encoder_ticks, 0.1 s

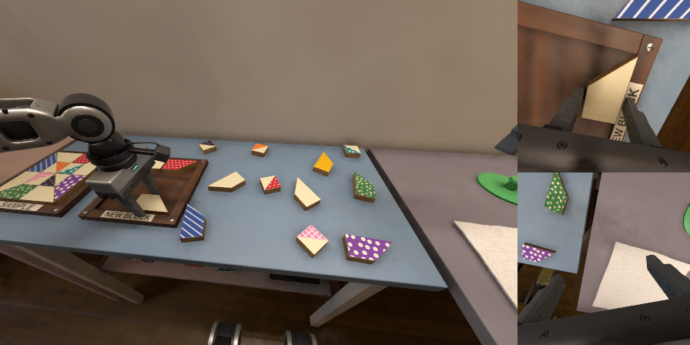R joints 125 68 -96 95 106 -115 4, 390 -380 223, 0 0 -100, 44 -90 0, 110. L joints 122 72 -124 124 96 -81 -41, 353 299 30, 0 0 -100, -100 0 0, 53. Torso joints 328. Base. Head 6 42. Camera 123 8 358, 73 7 -67, 10 -100 0
3471,2824,955,3129,3256,735,2090,110,3432,2864,633,3454,3136,1123,1576,53,328,0,0,2048,2112,2531

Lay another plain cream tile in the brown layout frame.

3471,2824,955,3128,3256,736,2089,110,3450,2860,653,3451,3162,1097,1586,70,328,0,0,2048,2112,2531
